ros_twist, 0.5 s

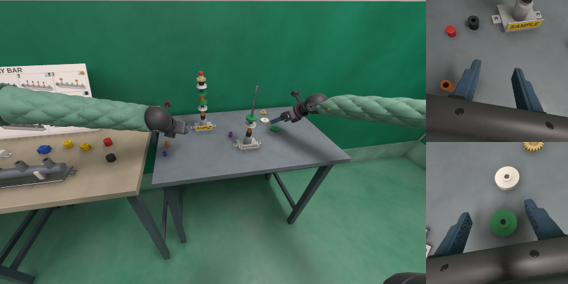R 831 -496 74, 63 33 -71, 46 -89 0, 76. L 772 19 106, 64 -30 -71, -42 -91 1, 45. Camera 145 -18 544, 76 -14 -64, -18 -98 0

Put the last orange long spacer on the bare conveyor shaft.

right_twist: {linear: {x: 0.000, y: 0.000, z: 0.000}, angular: {x: 0.00, y: 0.00, z: 0.00}}
right_gripper: {position: 0.076}
left_twist: {linear: {x: 0.016, y: 0.083, z: -0.038}, angular: {x: 0.01, y: 0.01, z: 0.72}}
left_gripper: {position: 0.045}
